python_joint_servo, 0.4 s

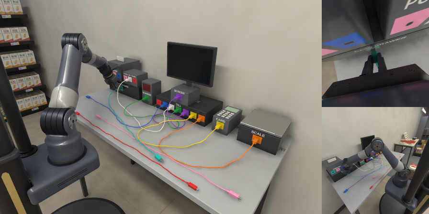R joints -38 47 66 -24 46 51, 594 337 53, 48 0 -88, 1 -100 0, 15. Torso joints 437. Base. Camera -183 -790 551, 66 61 -44, 67 -74 0
arm.servo_j([-0.664, 0.824, 1.155, -0.416, 0.800, 0.894])
arm.gripper.move(0.015)
torso.move(0.437)
base.move(0.000, 0.000, 0.000)

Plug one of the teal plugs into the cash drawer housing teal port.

arm.servo_j([-0.644, 0.865, 1.083, -0.398, 0.820, 0.855])
arm.gripper.move(0.000)
base.move(0.000, 0.000, 0.001)
